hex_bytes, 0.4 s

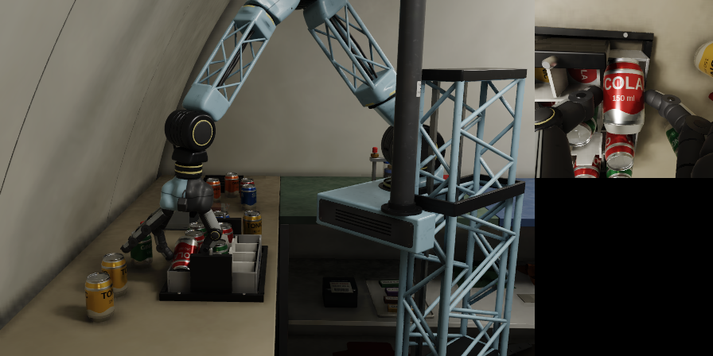R -183 428 1165, -7 100 2, -100 -7 3, 51, tips 0 -38 176, 30 125 157, 0 36 178, -30 125 157. Base. Camera 1362, 0 22 98, 100 0 0

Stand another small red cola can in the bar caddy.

8057FB805800800800C788008257E98007BF8308007867D88007AC83B800800800
